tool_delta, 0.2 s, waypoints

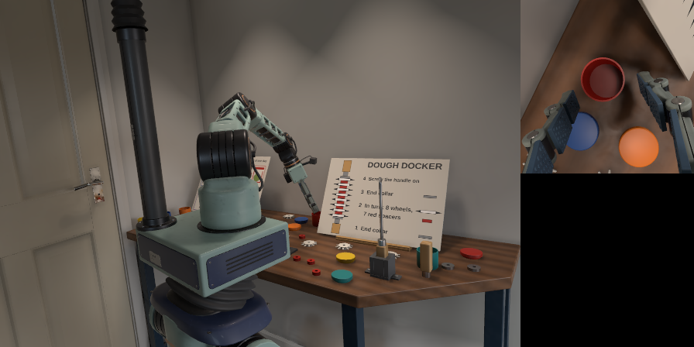R 179 386 1407, 37 93 1, 3 0 -100, 72. Base. Camera 472, -1 17 99, 100 8 0

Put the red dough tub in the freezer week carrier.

R503497518500500500500 B500500500
